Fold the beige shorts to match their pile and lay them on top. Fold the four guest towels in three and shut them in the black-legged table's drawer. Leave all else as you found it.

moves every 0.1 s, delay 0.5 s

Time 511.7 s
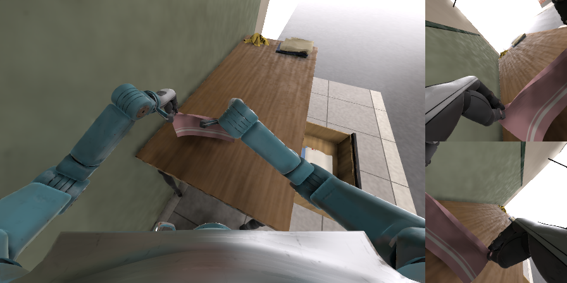C555 R520599348505596526519474595000t515537624i521549625m505549626e570596285 L463599359505596526482527405000t514463625i521452625m505452624e407591278 E500555

R510474503502493500500e513488508 L509473489502493500500e513491515
R510473503503493500500 L509473489502493500500
R510475503503494500500 L509475490502493500500
R506484502502496500500 L505485493
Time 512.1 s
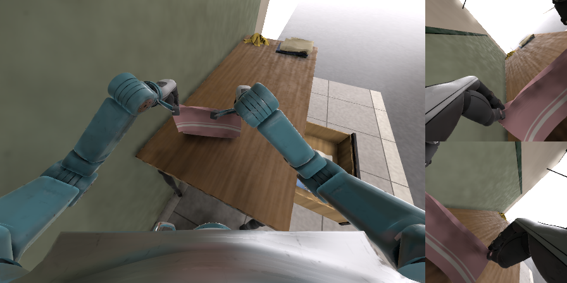C555 R524587349503595530510470595000t516537624i521549625m505549626e574593288 L466588356503595530490530405000t515463625i521452625m505452624e412589283 E500555

hold
L500500500
R500500500
hold
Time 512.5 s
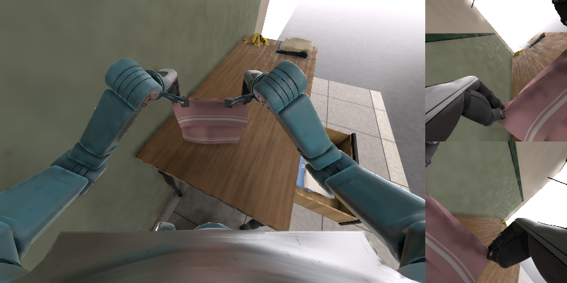C555 R528577351500594534501466594000t516538624i521549625m505549626e579588291 L470577351500594534500534406000t515463625i521452625m505452624e418586289 E500555

L500500500
hold
hold
hold
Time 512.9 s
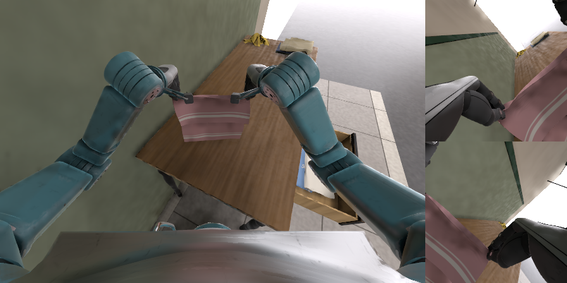C555 R529575351500594534499466594000t516538624i521549625m505549626e580587291 L470575351500594534501534406000t515463625i521452625m505452624e419585290 E500555

hold
hold
hold
hold
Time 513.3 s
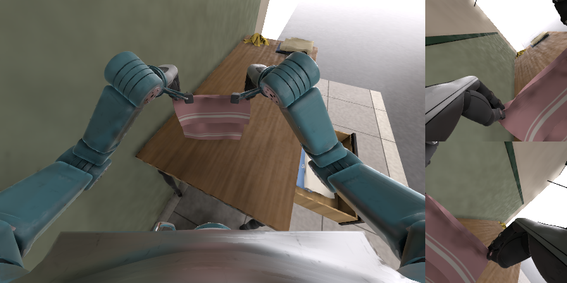C555 R529575351500594534499466594000t516538624i521549625m505549626e579587291 L470575351500594534501534406000t515463625i521452625m505452624e419585290 E500555

hold
hold
hold
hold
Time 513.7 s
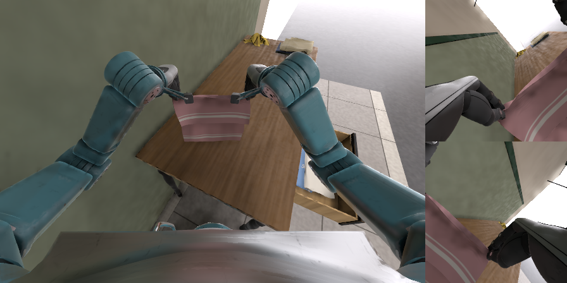C555 R529575351500594534499466594000t516538624i521549625m505549626e579587291 L470575351500594534501534406000t515463625i521452625m505452624e419585290 E500555

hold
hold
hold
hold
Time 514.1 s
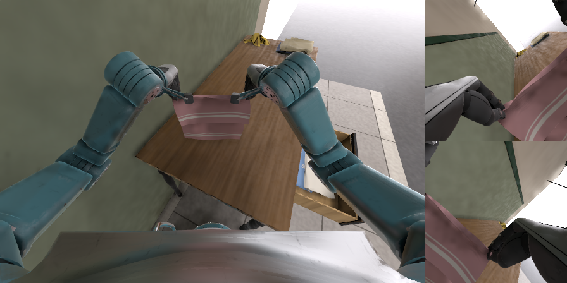C555 R529575351500594534499466594000t516538624i521549625m505549626e579587291 L470575351500594534501534406000t515463625i521452625m505452624e419585290 E500555

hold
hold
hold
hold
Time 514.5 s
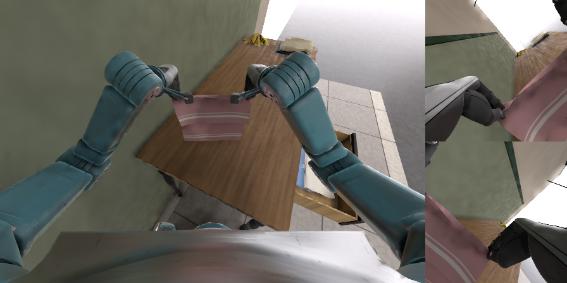C555 R529575351500594534499466594000t516538624i521549625m505549626e579587291 L470575351500594534501534406000t515463625i521452625m505452624e419585290 E500555

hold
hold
B499499501
B498496503
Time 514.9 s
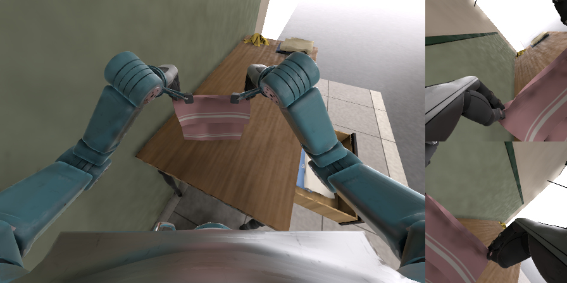C555 R529575351500594534499466594000t516538624i521549625m505549626e579587291 L470575351500594534501534406000t515463625i521452625m505452624e419585290 E500555

B495490507
B491484512
B487478517
B484472522
B481466526
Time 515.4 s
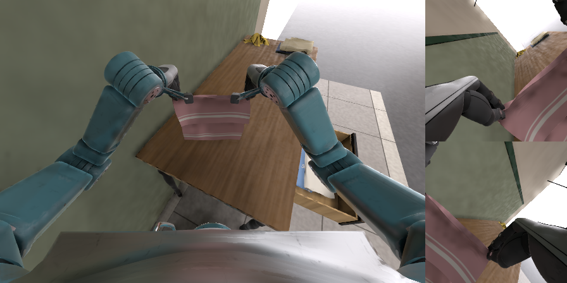C555 R529575351500594534499466594000t516538624i521549625m505549626e580587291 L470575351500594534501534406000t515463625i521452625m505452624e419585290 E500555

B479461530
B476456533
B474451537
B472448540
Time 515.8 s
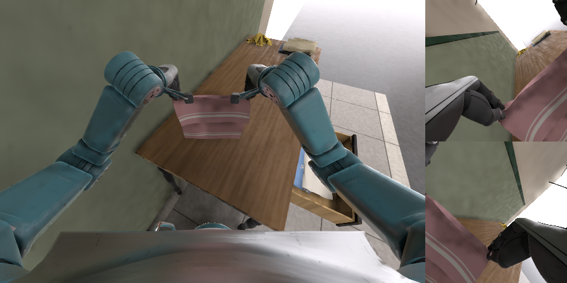C555 R529575351500594534499466594000t516538624i521549625m505549626e581587291 L470575351500594534501534406000t515463625i521452625m505452624e420585288 E500555

B471445542
B470442544
B468439546
B467438547
